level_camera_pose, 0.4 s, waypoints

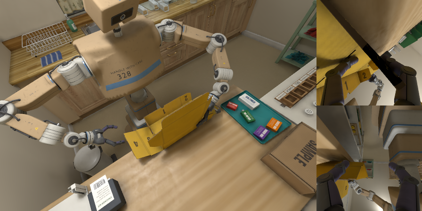R -307 704 344, 62 68 39, -53 0 85, 92, tips 0 -55 146, 0 54 147. L 132 725 406, -62 52 -58, 24 -59 -77, 53, tips 0 37 147, 0 -33 146. Base. Camera 1609, -9 80 60, 99 12 0
R423676336562568539447500585092t500500500i500500500 L533681352438552442524441423053t500500500i500500500 B500500500

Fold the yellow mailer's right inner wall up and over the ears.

R426677337561569539446500584092t500499499 L533685352439552441523440424093t500499500i500460497
